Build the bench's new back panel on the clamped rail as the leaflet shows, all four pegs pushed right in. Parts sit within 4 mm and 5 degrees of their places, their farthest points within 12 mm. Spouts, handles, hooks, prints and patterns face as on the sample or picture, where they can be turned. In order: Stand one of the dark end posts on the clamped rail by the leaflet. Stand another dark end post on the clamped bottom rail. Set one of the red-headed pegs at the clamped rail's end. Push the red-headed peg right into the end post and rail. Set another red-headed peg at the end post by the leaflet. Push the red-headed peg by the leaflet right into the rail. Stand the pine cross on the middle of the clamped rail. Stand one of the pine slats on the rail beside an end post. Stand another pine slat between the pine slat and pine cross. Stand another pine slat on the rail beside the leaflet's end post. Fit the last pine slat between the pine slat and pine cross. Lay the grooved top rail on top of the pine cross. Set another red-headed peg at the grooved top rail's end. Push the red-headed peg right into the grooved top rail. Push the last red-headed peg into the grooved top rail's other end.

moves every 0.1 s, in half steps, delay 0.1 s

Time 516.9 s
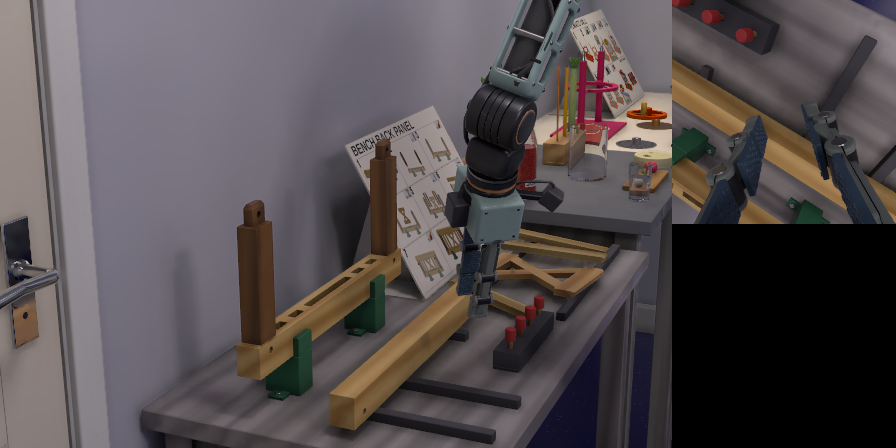C516 R547629608497593537523537410036e593488594

R529510530503486465500
R524508527504488466500
R519508526504488466500
R516508523503488465500
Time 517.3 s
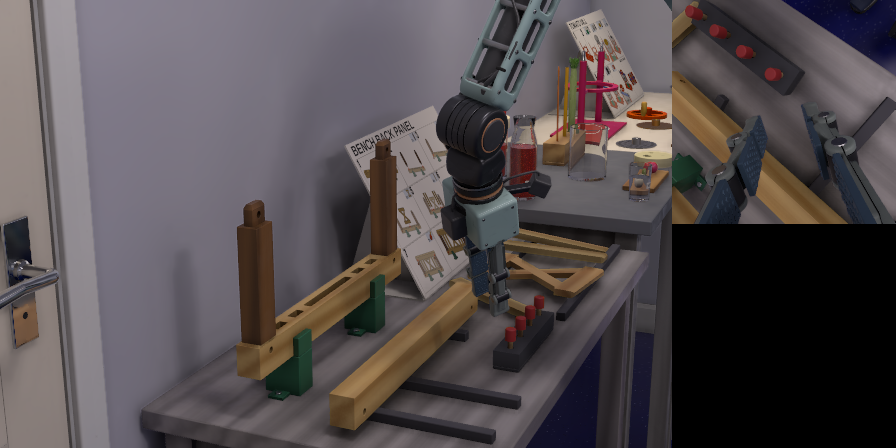C516 R554631615520589541543530415036e584495600

R516508523503488465500
R515508522504488466500
R514506524504488466500
R515508525503488467500
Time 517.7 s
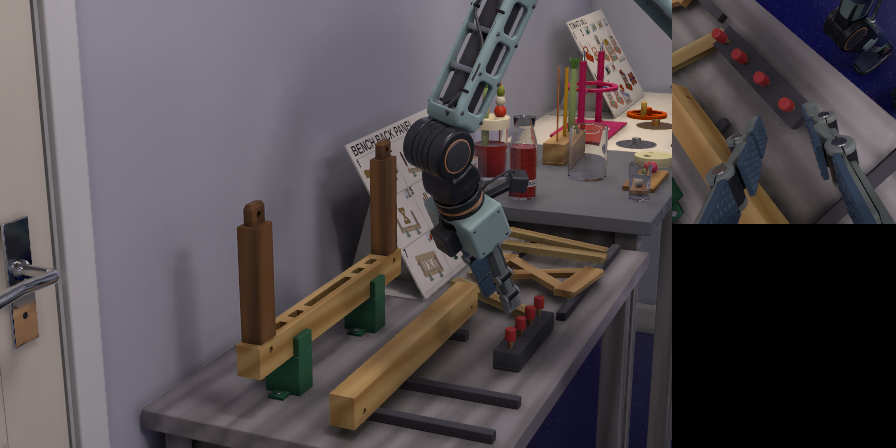C516 R557632620539580546557518420036e575503603

R515510522503488467500
R515514519503488470500
R512520517503490476500
R509526514504492481500
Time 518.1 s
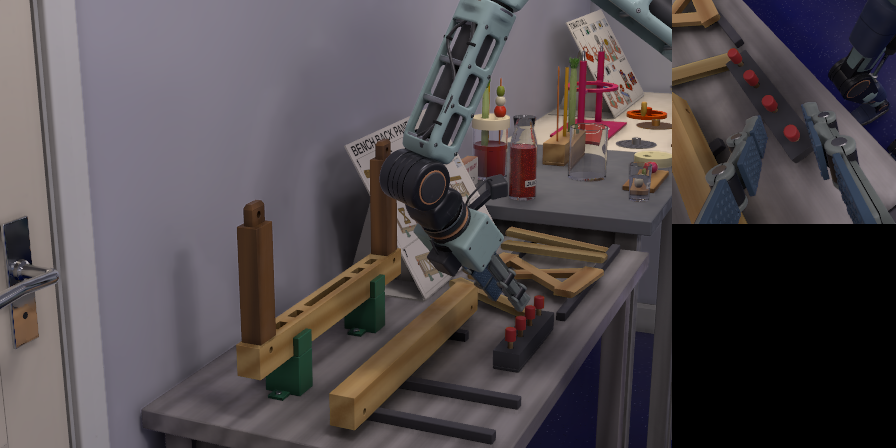C516 R560635624552569550566505425036e567512604

R505526510502494486500
R503518506500496492500
R501512501500498497500
R501506501
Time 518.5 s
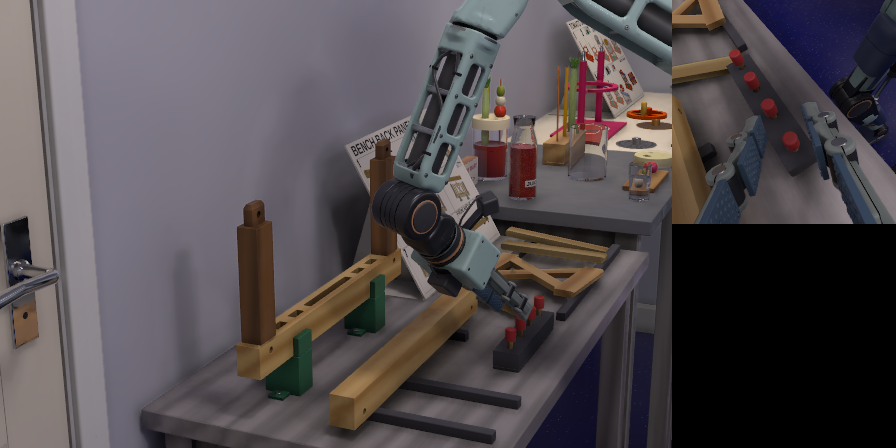C516 R561639626555565553569500427037e563518604

R500504500
R500502500500500500500
hold
hold
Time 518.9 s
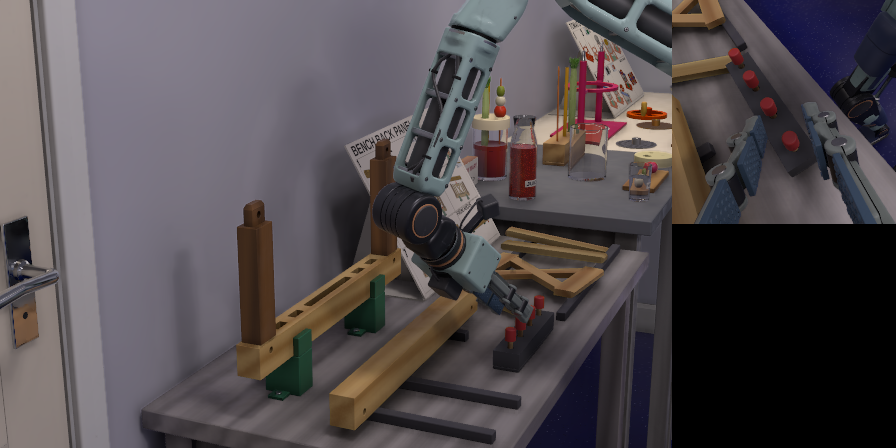C516 R561640626555564553569501427036e562519604

R500504500
R500510500
R499516501
R499522501
R497524500
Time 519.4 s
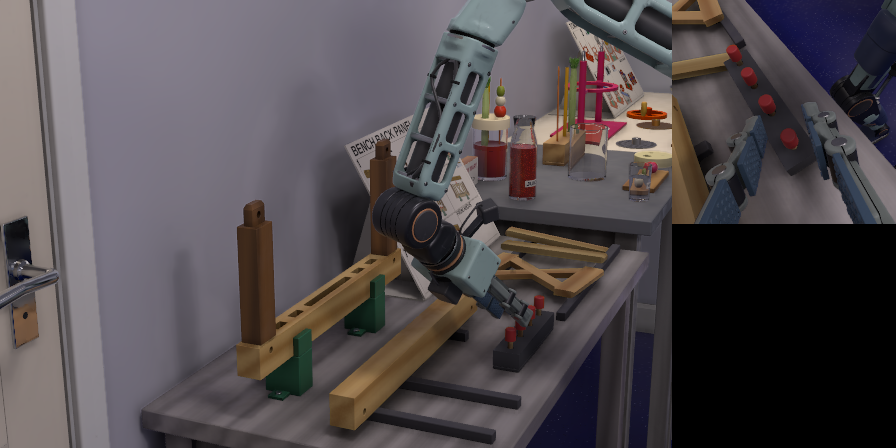C516 R561642626555564553569501427036e561520604

R499524499
R500518500
R500512500
hold
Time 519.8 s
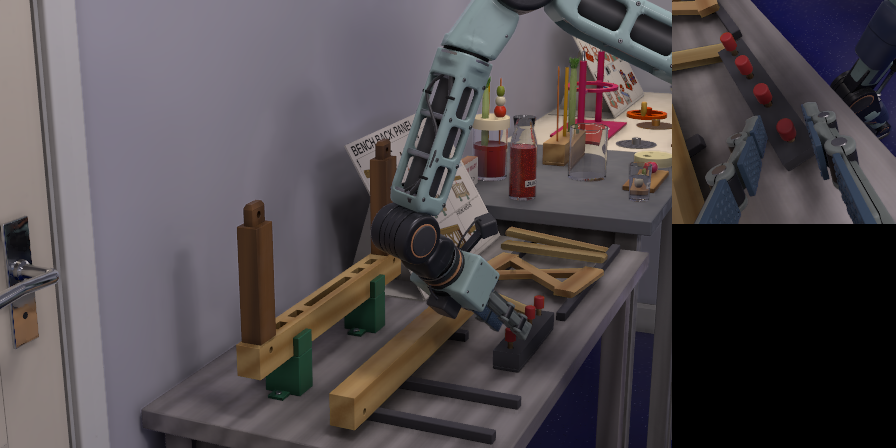C516 R561647626555564553569501427036e559524603

hold
R500500500500500500464
hold
hold
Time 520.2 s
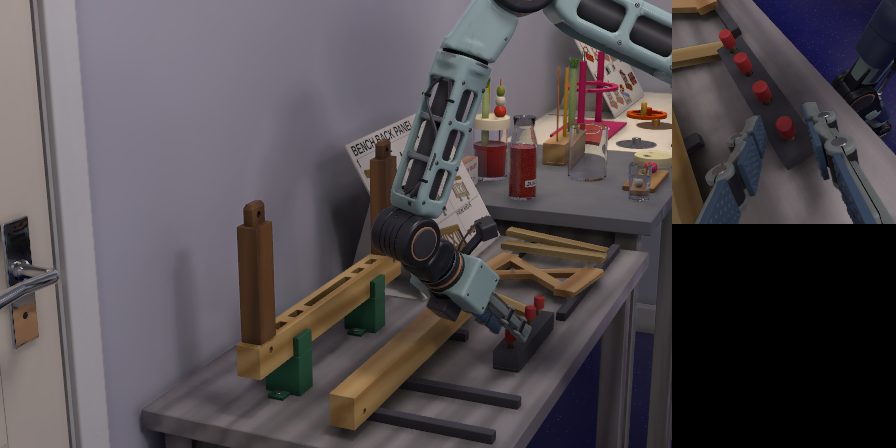C516 R561648626555564553569501427036e559525603

hold
hold
R500502500
hold
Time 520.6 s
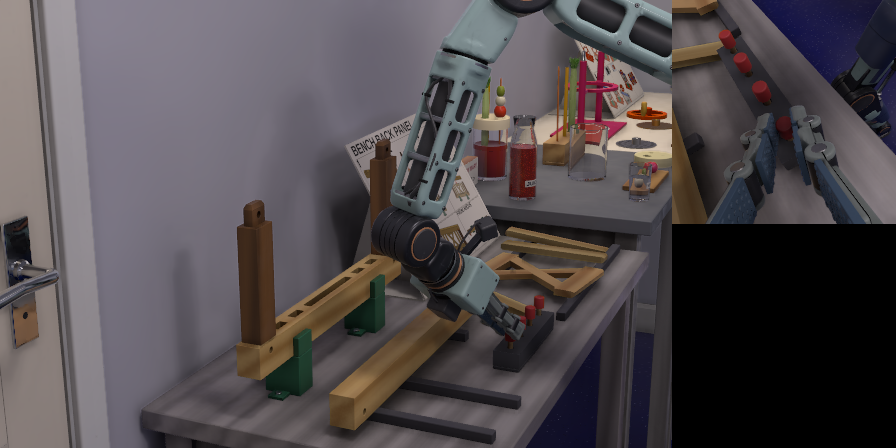C516 R561648626555564553569501427015e559525603

hold
R500494500
R500486500
R500472500
R499462499499502501500
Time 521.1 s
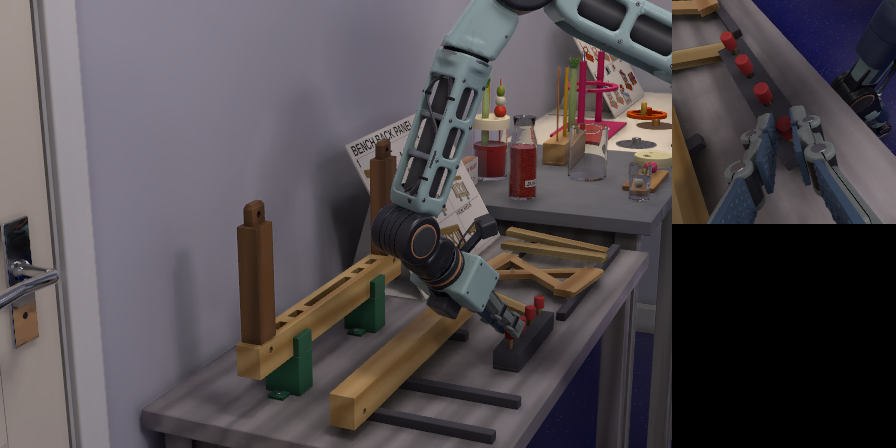C516 R561646626555564553569501427014e559524603

R491456495499504504500
R485456489499508510500
R477464484496512516500
R470474480497514521500
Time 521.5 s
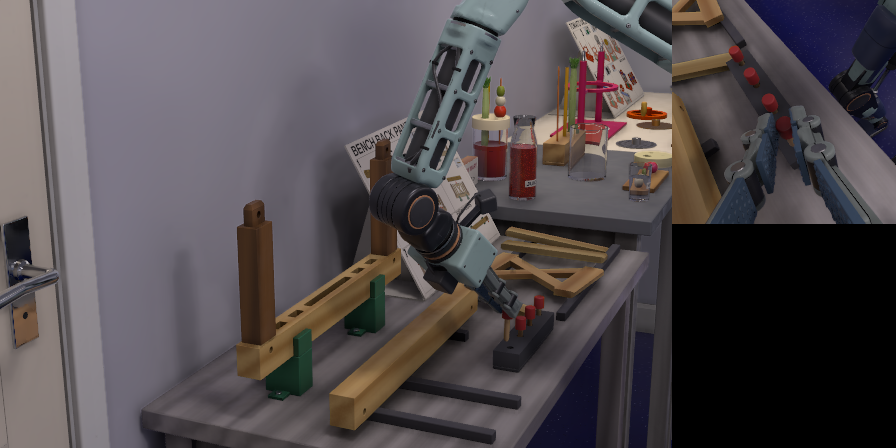C516 R559637625554567551566503425014e564516604

R462482476495518526500
R458488472494520530500
R457490473494520530500
R458492472494520530500
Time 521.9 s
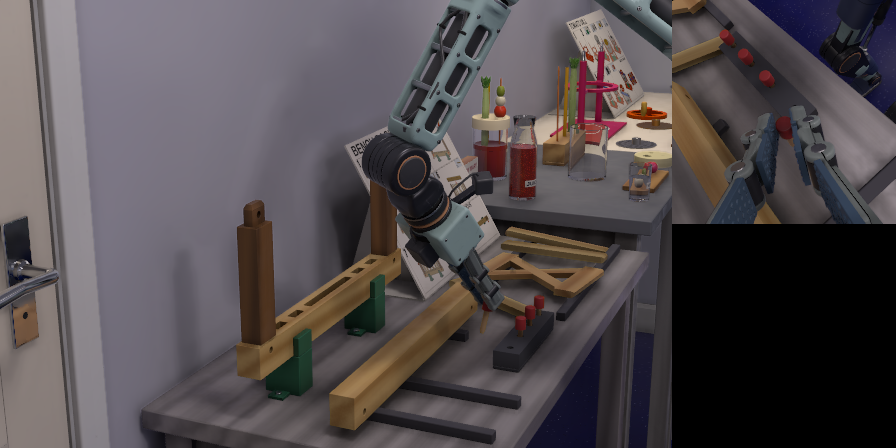C516 R551633619546578542555512417014e570508605

R459494473496520531500
R461494472494520533500
R462496473493520531500
R462500473493520531500
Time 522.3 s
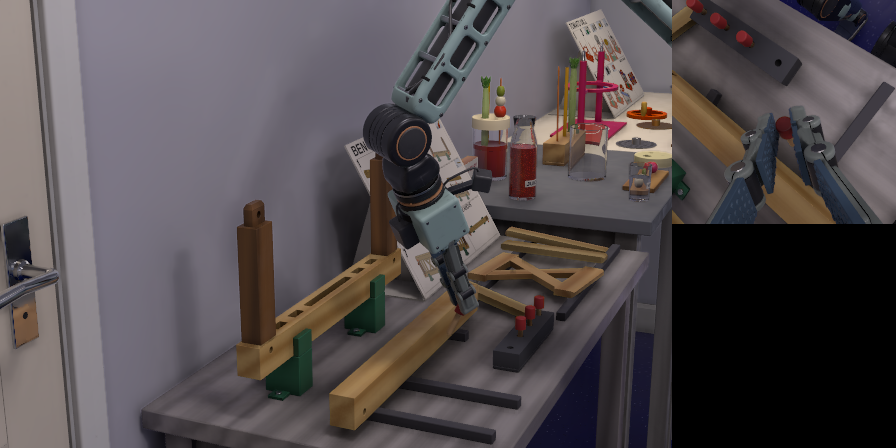C516 R542631613532589533538520410014e575503604

R462502473496520531500
R465504473496518531500
R466506472496518531500
R466508472494518533500
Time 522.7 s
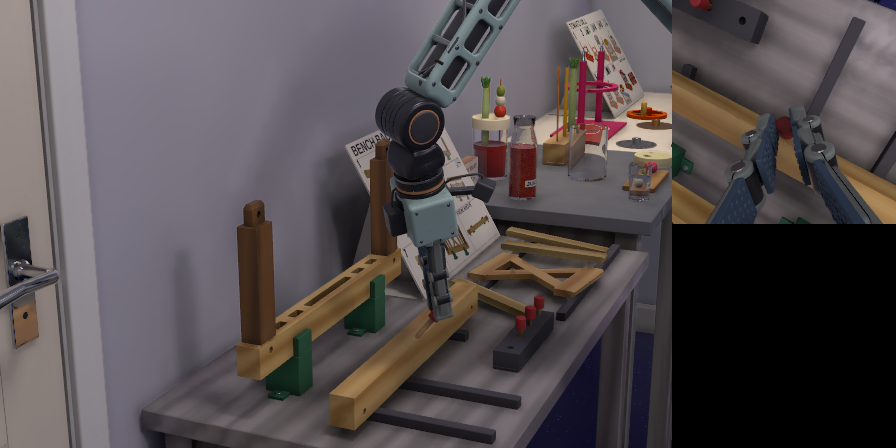C516 R534632608514596525519523404014e579498603

R466508472494518533500
R466508472496518531500
R465508473497518533500
R462510470497520533500
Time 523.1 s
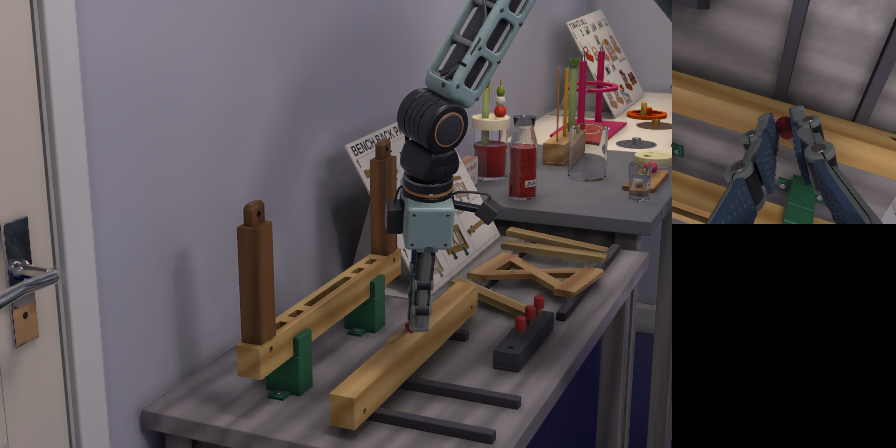C516 R526634601494597521500521402014e582496598

R459510470497520533500
R455510469497518533500
R453510468497518533500
R451508468497518533500
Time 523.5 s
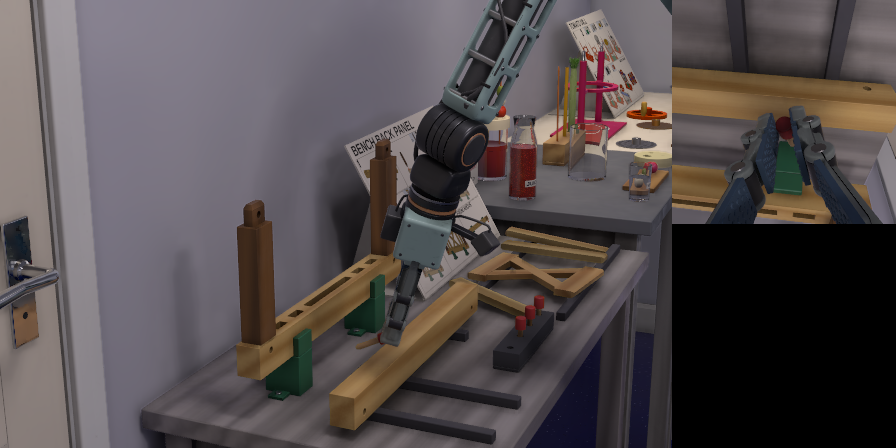C516 R517636595473594521481517403014e583497584

R448508468497518533500
R444506470498518534500
R441504473500516533500
R441502478500514527500
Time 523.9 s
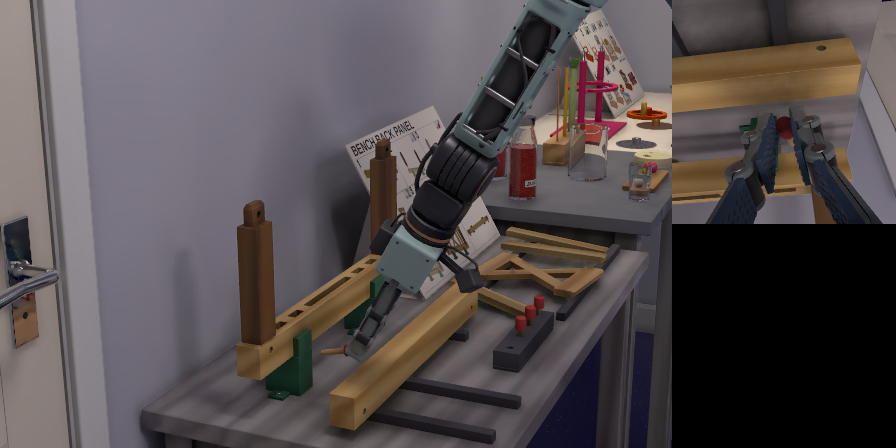C516 R506638588455586523465507407014e586506557

R447502486499512521500
R457502493501508517500
R472502498500504511500
R484502499500502506500
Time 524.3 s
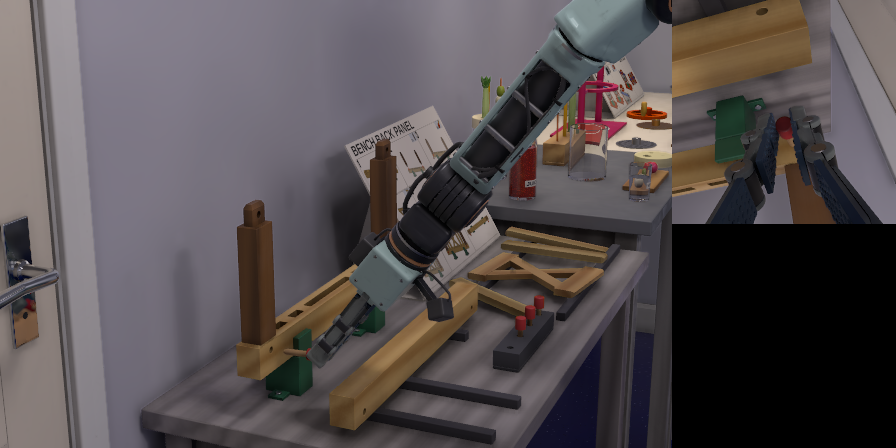C516 R495639585444578528456500410014e588519540

R493502502
hold
R499500501
hold
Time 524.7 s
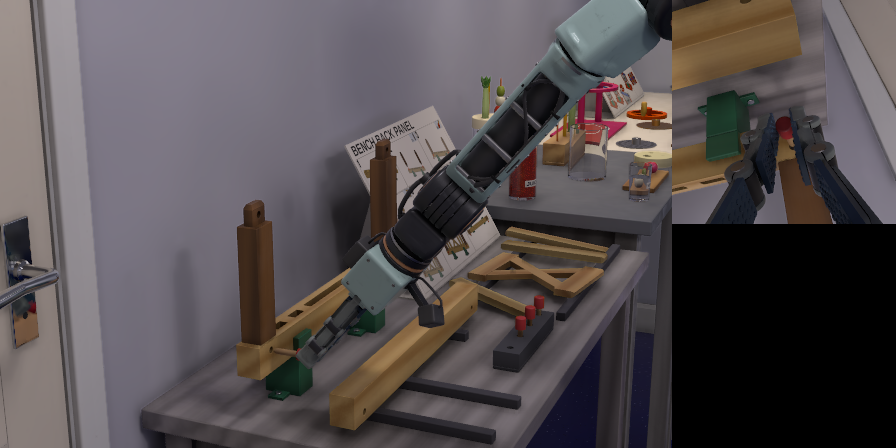C516 R493639584442576528455499411014e588522538

hold
hold
R499502501
R494504503
R490502505
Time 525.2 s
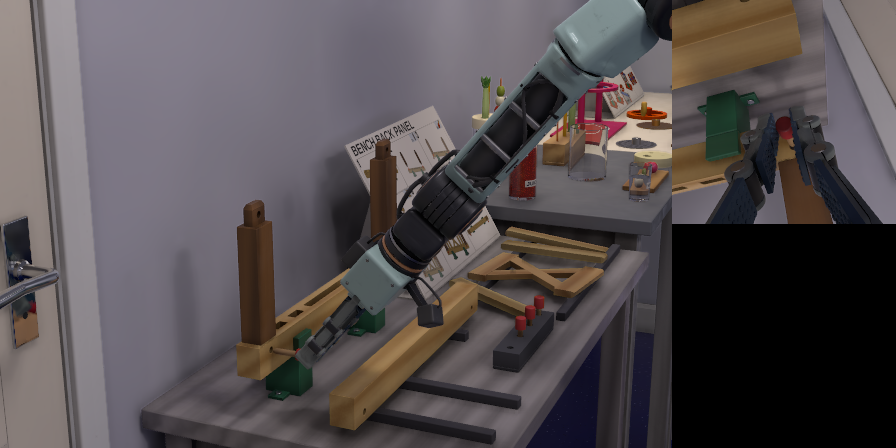C516 R493639585442576528455499411014e587522538

R488500508
R485500510
R479500514
R471500517
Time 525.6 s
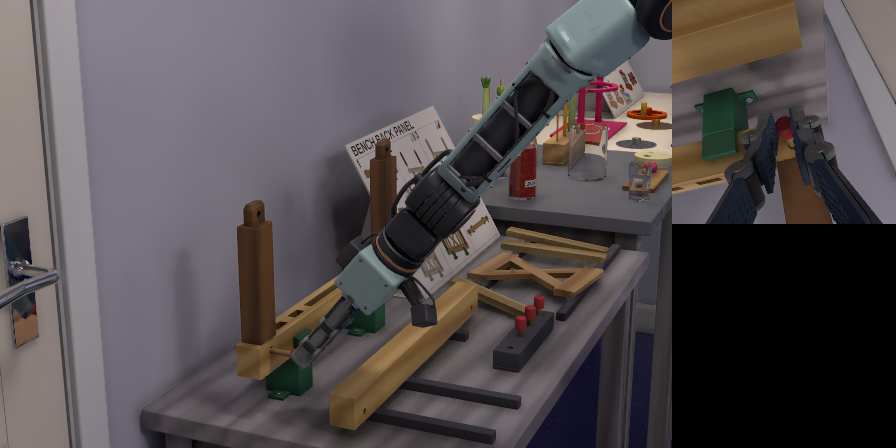C516 R490639586443577528456499410014e585522541

R465498520500502503500
R463496520
R463496520
R470498518
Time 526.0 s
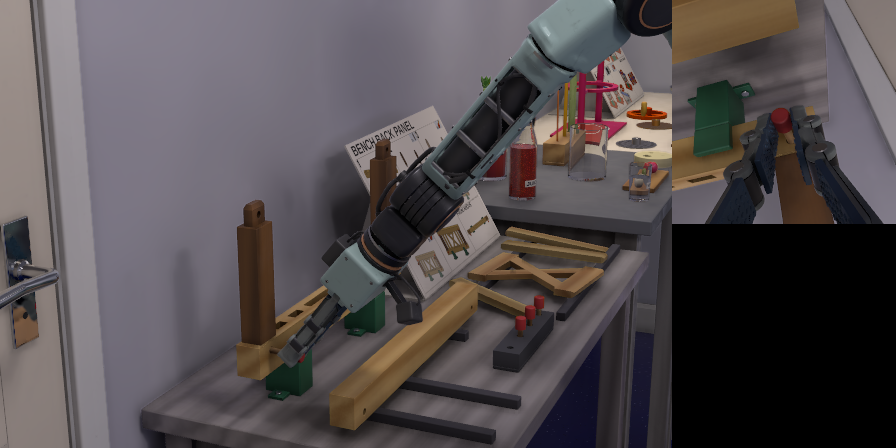C516 R486639588443577528455499411015e581521545

R475496515
hold
hold
hold
R493498505
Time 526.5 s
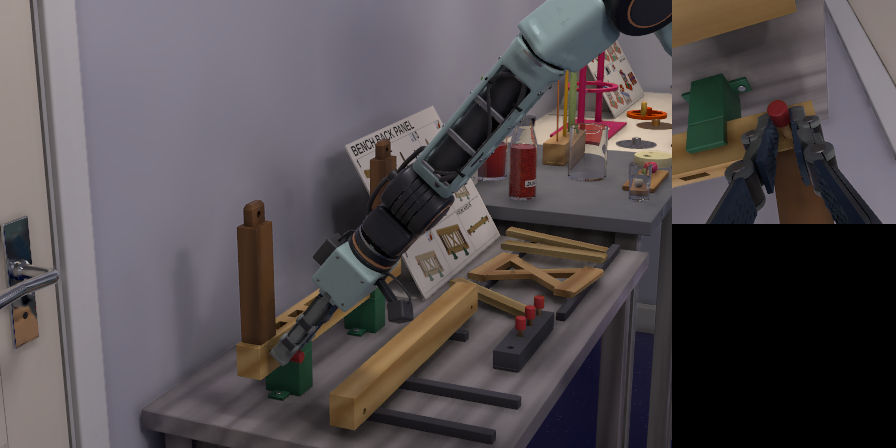C516 R484639589443577528455499411014e579522547

R499500501500500500515
R500500500
hold
hold
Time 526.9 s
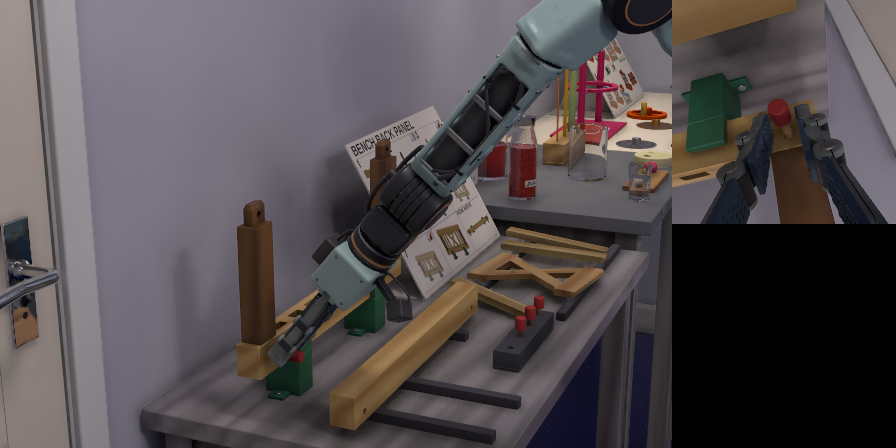C516 R484639589443577528455499411029e579521547

R504500498
R513502495
R525502488
R543502477501500501500
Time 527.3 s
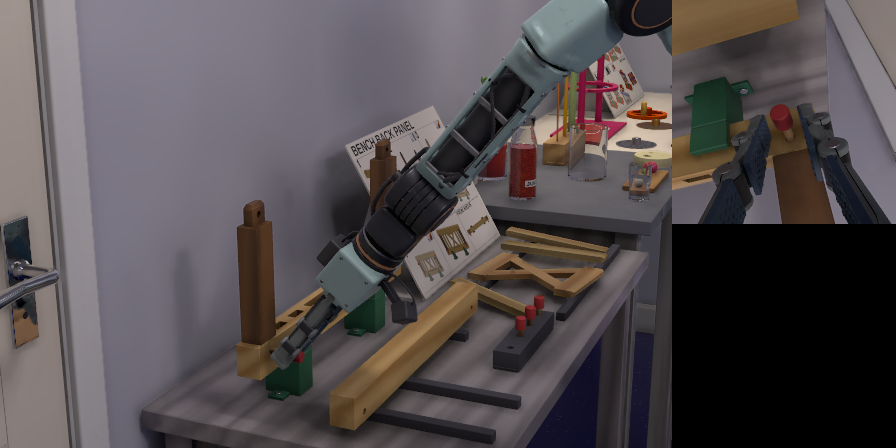C516 R486640588443577528455499410029e580522546

R557502471e553512440
R550502475e549510450
R535502483e533508470
R517502494e516502485
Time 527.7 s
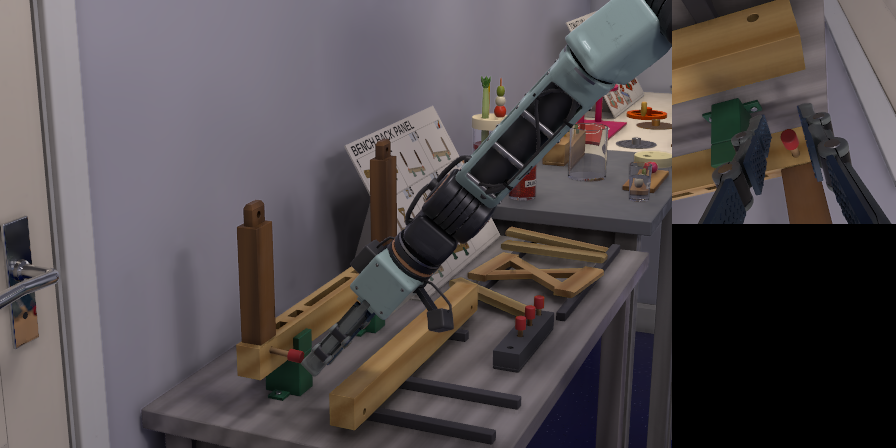C516 R497640583442577528455499410029e590523535

Re504500496
R500502500e499500501
R500502500500500500471e499498501
Re499498501
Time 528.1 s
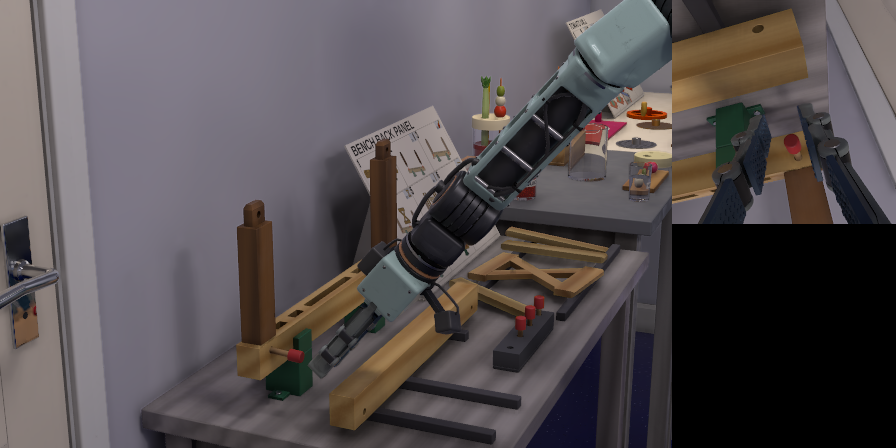C516 R498640582442577528455499410029e592524534

hold
hold
hold
hold
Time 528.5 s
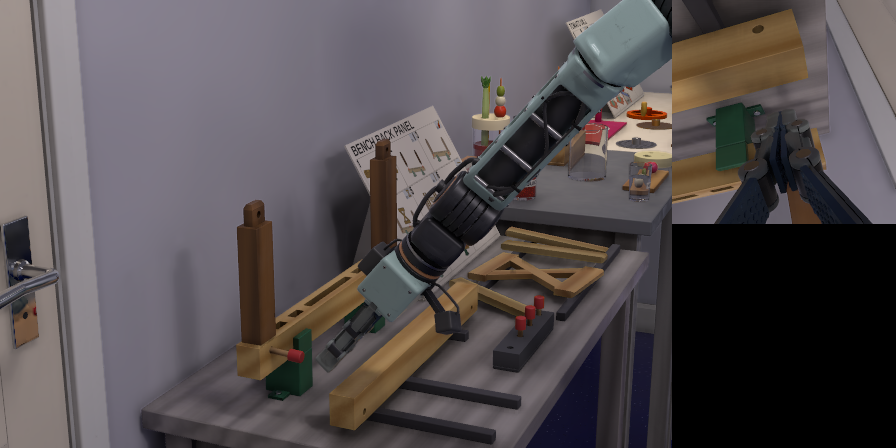C516 R498640582442577528455499410000e592524534

hold
R497500500
R493500502
R488500508
R483500509
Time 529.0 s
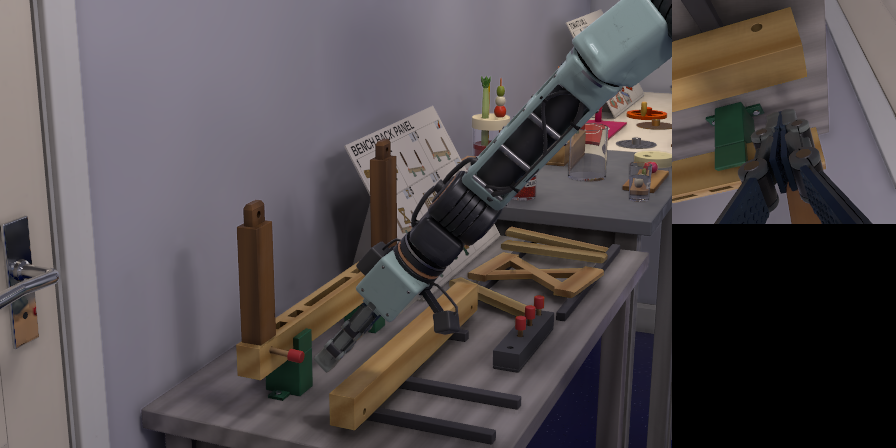C516 R497640582442577528455499411000e591524534

R481498512
R479498511
R478500512500502503500
R478500512
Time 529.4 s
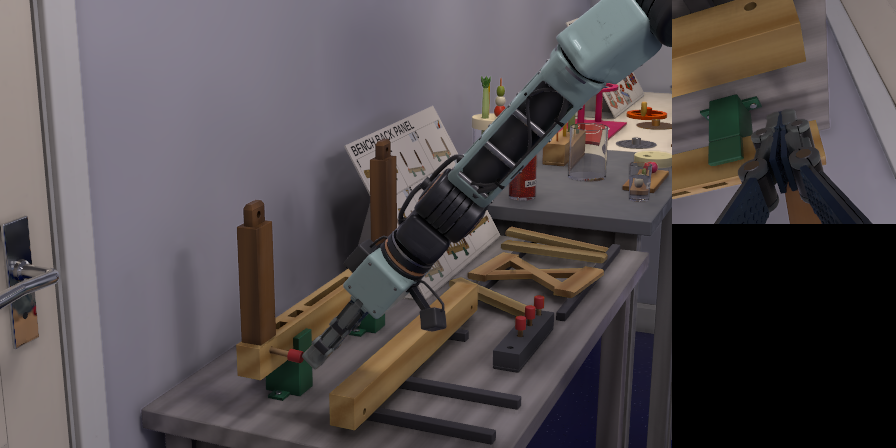C516 R493640585442577528455499411000e587523537

R471496517
R464496524
R463498528
R461498524
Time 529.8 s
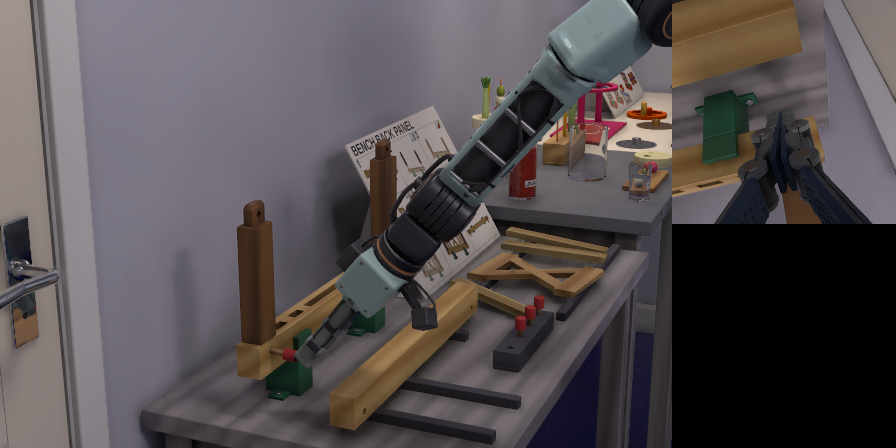C516 R491640586442577528455499411000e585523540

R460498526
R460500526
R464500524
R467500524502502504500
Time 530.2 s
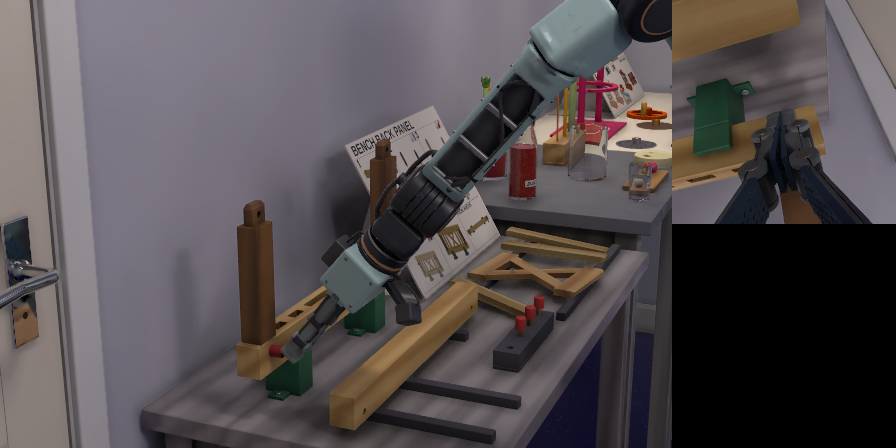C516 R486640588442577528455499411000e581523544

R467502524
hold
hold
R477502516
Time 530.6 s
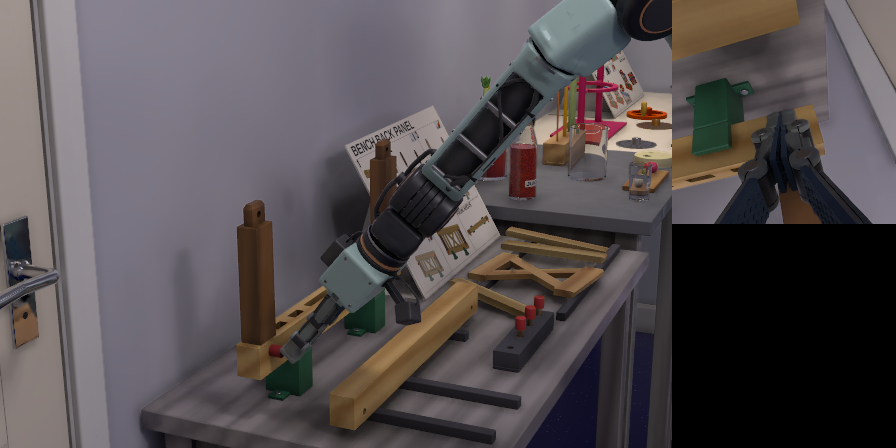C516 R486639588442577528455499411000e581523544

R488502510501502501500
R500500503
R508500497500500500500
R508502497
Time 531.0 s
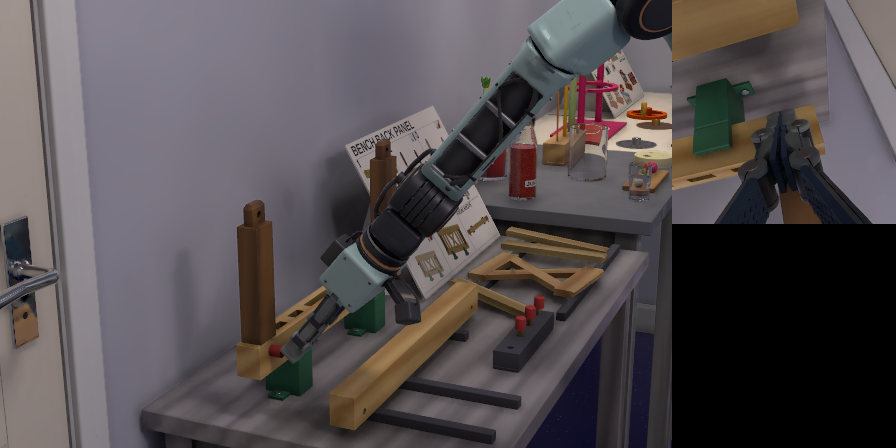C516 R487639588443577528455499411000e582522543

hold
hold
hold
hold
hold
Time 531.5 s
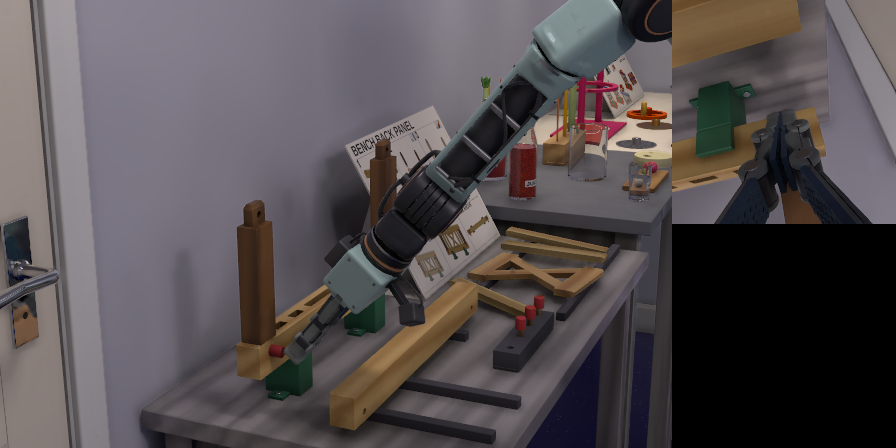C516 R488640588442577528455499411000e583523542

R508500497
R517500494
R531498496500500497500
R545498504498502493500
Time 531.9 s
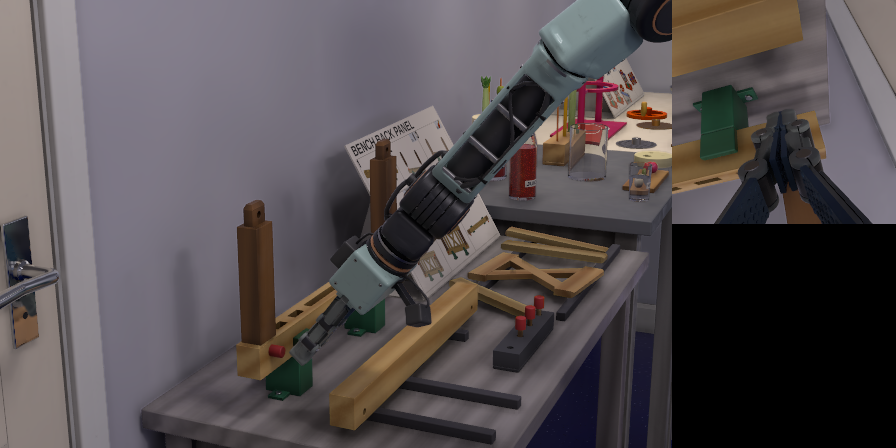C516 R490640587443577528455499411000e584523541

R559498516498502487500
R566500531496504480500
R573500551495504473500
R575498566495504470500
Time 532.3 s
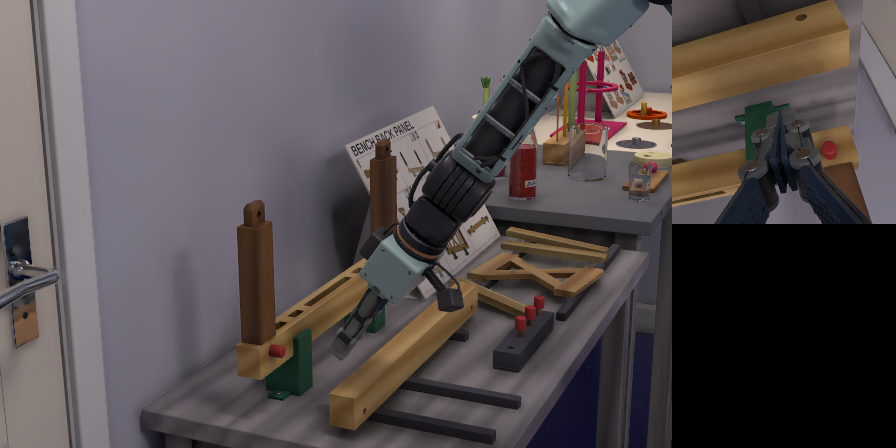C516 R504639591452583528453503412000e586514547

R575496572493504469500
R574494574490506466510e488442672
R574492576487504467509e501458658
R576494573487504467517e507470646
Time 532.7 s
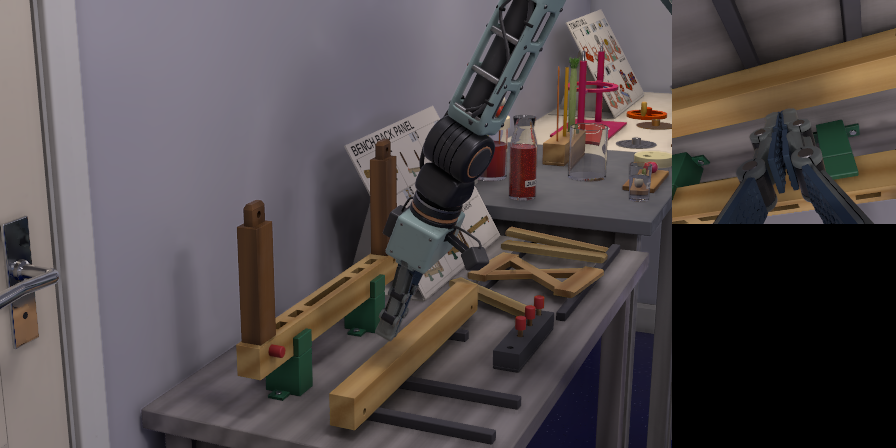C516 R520639607473593524451509413005e582499578

R578494572487504467500e511482633
R576496573486502465518e516492621
R576494573483502465500e520500608
R576494571482502467510
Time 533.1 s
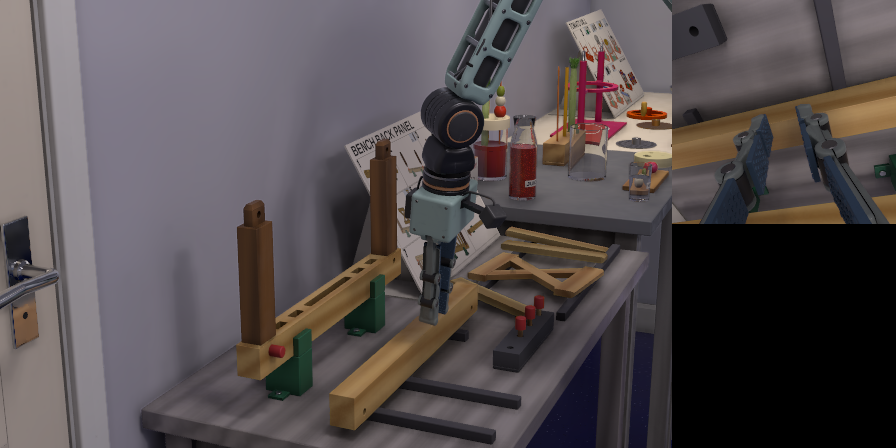C516 R537637623497599515453512413027e584494606

R576494571480502468500
R576494571479502470500
R575492572479502470500
R574494571479500470500
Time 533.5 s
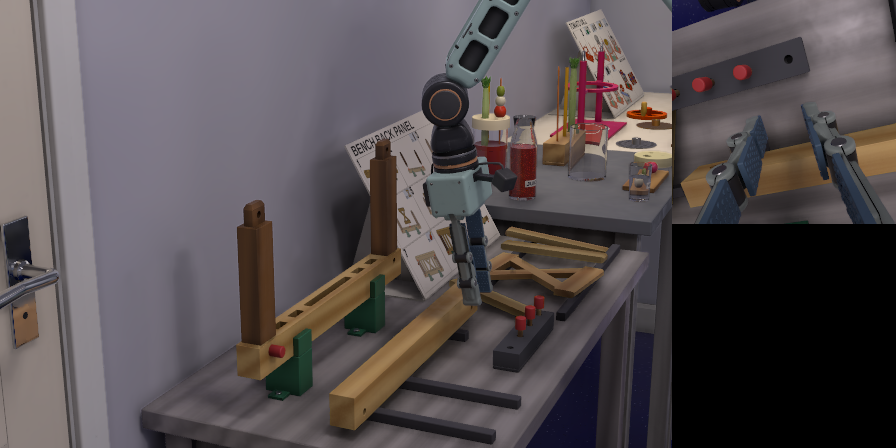C516 R553636638520598500454510412036e589496625

R574494571478500471500
R573496568479500473500
R566502561482500475500
R554510550484500479500
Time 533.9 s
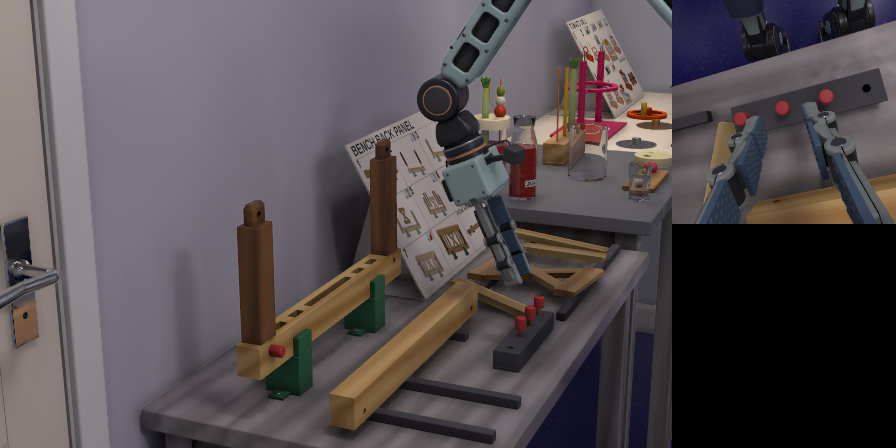C516 R569635653540590484455504411036e590502639

R543516539487500485500
R532518530490500488500
R518514516
R507510507498500496500
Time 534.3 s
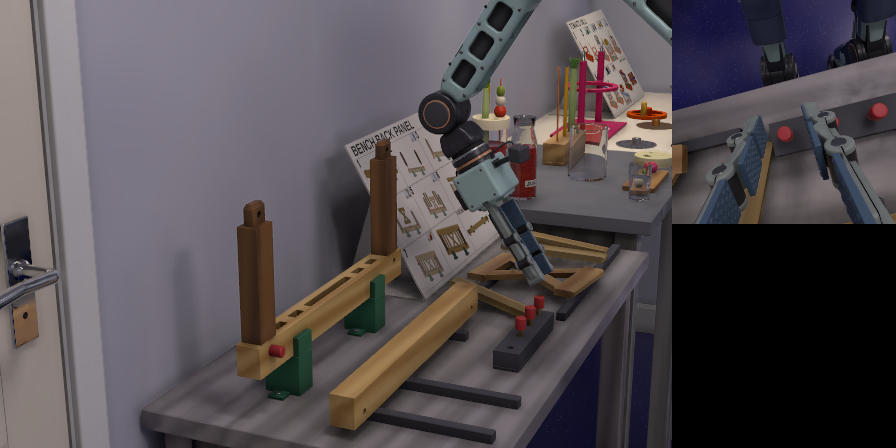C516 R578638661549583475455500410036e589510649

R503506503
R501504501
hold
hold
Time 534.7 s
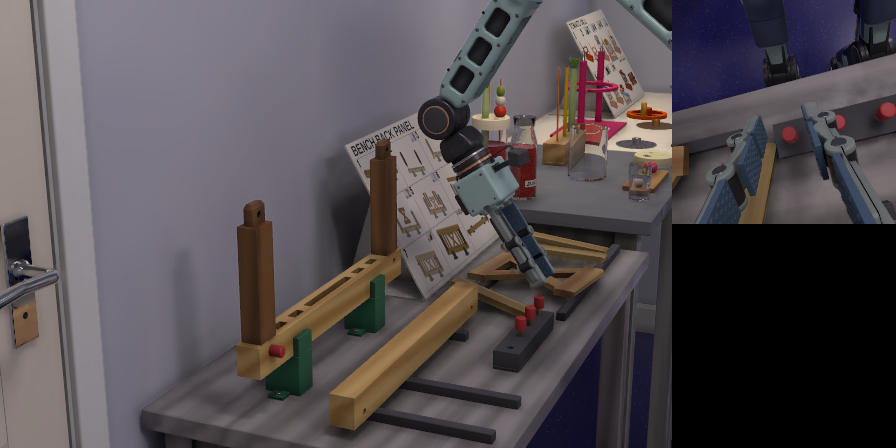C516 R578639662550583475455500411036e589512650

R500506500
R499512501
R499518501
R499522501
R499526501501500501500
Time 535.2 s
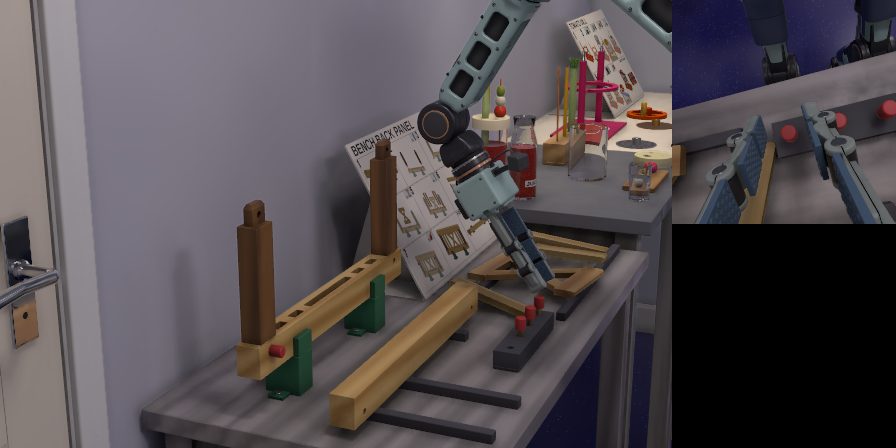C516 R578641662550583475455500410036e588514651

R500526500
R500520500
R500512500500500500464
R500506500
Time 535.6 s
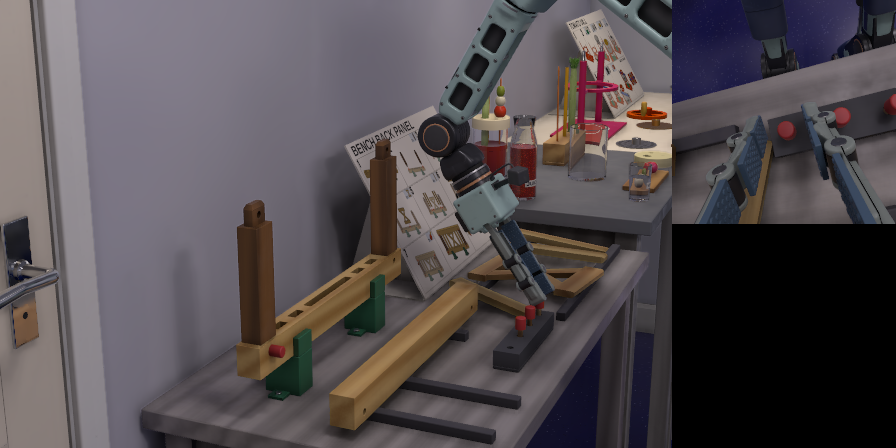C516 R578646662550583476455501411036e586517652

hold
hold
hold
R500494500
